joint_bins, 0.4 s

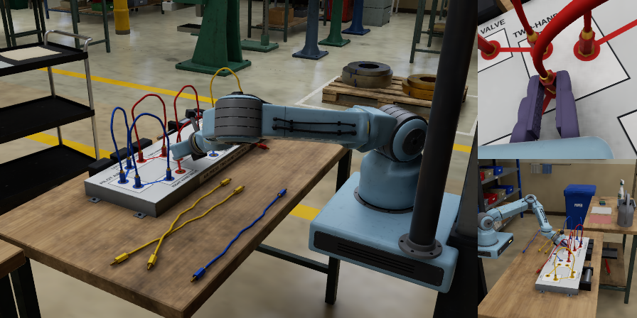R joints -54 77 -66 115 -8 -43 -84, 671 44 72, 83 -21 -52, -24 -97 0, 14. Torso joints 569. Base. Camera -180 1164 685, 46 -79 -42, -86 -50 1

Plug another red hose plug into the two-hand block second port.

129 136 131 125 136 126 129 0 128 128 128 128
